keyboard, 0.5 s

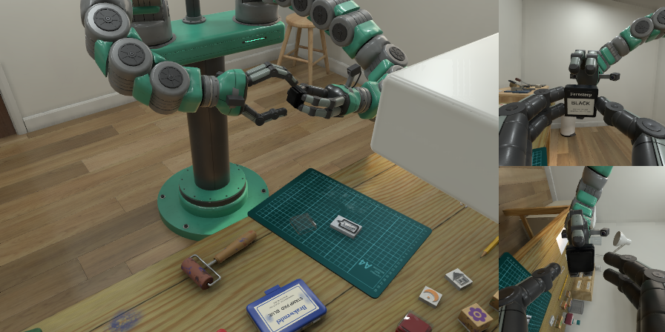R 68 383 757, 94 21 28, 20 -98 8, 53, tips 0 -35 145, 12 35 147, -12 35 146. L 104 395 774, -88 -25 -41, -42 0 91, 34, tips 0 24 144, 12 -27 146, -12 -26 146. Camera 579, -1 60 80, 100 1 0

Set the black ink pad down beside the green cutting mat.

R> d15 f5 w6 x15 thumb 0 7 0 index 0 -6 1 middle 0 -5 1 L> x14
